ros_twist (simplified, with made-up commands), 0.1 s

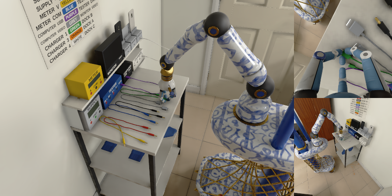R 497 -33 836, 1 -1 -100, 99 10 1, 12, tips 0 -11 144, 14 6 146, -14 6 146. Base. Camera 180 912 1749, 31 -67 -67, -92 -38 -4

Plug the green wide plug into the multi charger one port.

twist: {linear: {x: -0.007, y: -0.002, z: 0.017}, angular: {x: 0.00, y: 0.00, z: 0.00}}
gripper: {position: 0.000}
thumb: {thumb_x: 0.000, thumb_y: 0.000, thumb_z: 0.000}
index: {index_x: 0.000, index_y: 0.000, index_z: 0.000}
middle: {middle_x: 0.000, middle_y: 0.000, middle_z: 0.000}
cmd_vel: {linear: {x: 0.000, y: 0.000}, angular: {z: 0.00}}
